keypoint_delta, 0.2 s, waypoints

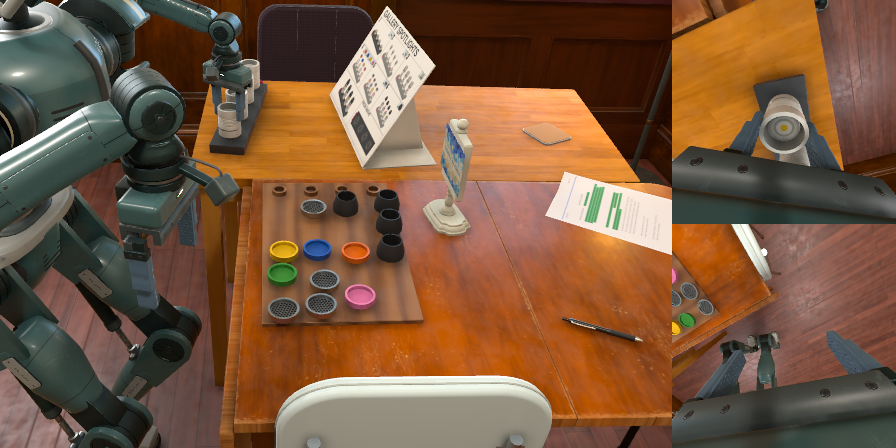R -172 518 628, 1 100 0, -20 0 -98, 110. L -222 751 1504, 0 100 0, -88 0 48, 54. Base. Camera 838, 3 58 81, 100 -5 0

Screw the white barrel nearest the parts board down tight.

R500501500500500499500500500 L502499499528500525472500478
